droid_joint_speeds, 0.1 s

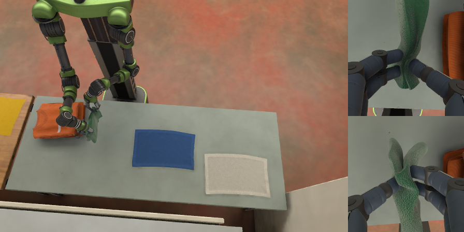R joints -16 30 84 39 -99 117, 611 -1 1010, 0 1 -100, 0 -100 -1, 5, tips 0 -10 142, 12 11 145, -12 12 145. L joints -29 -5 129 25 -86 118, 440 -1 1011, 37 0 -93, 0 -100 0, 6, tips 0 11 143, 12 -12 145, -12 -11 145. Torso joints 693. Base. Camera 1124 628 2599, -40 -3 -91, -10 99 2

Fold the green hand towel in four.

[0.01, -0.01, -0.01, 0.00, 0.01, -0.02, 1.00, 0.000, 0.000, 0.000, 0.000, 0.000, 0.000, 0.000, 0.000, 0.000, 0.00, 0.00, 0.00, 0.00, 0.00, 0.00, 1.00, 0.000, 0.000, 0.000, 0.000, 0.000, 0.000, 0.000, 0.000, 0.000, -0.001, 0.000, 0.000, 0.00]
